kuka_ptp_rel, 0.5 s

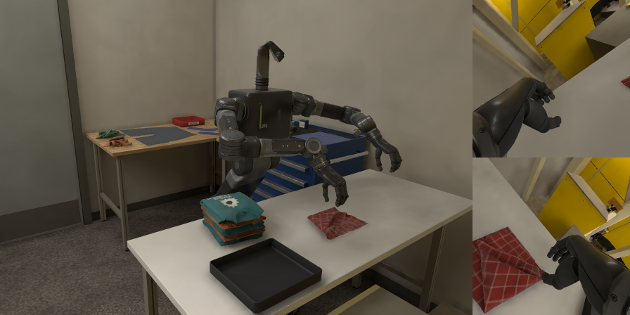R joints 75 33 -85 98 48 -63 52, 532 -71 937, 0 0 -100, 94 33 0, 35, tips 15 22 125, 21 72 126, 3 72 126, -13 72 122, -27 75 109. L joints 57 68 -62 114 42 -60 53, 508 315 987, 17 1 -99, -98 -1 -17, 39, tips 14 -20 125, 21 -74 125, 4 -74 125, -12 -74 121, -28 -77 109. Torso joints 343. Base. Camera 1322 -1121 1482, -77 57 -29, 59 81 2

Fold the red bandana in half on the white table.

R: PTP_REL {A1 -1.31, A2 1.51, A3 0.50, A4 0.55, A5 -3.13, A6 -2.66, A7 5.76}
R: GRIP(34.7)
L: GRIP(39.6)
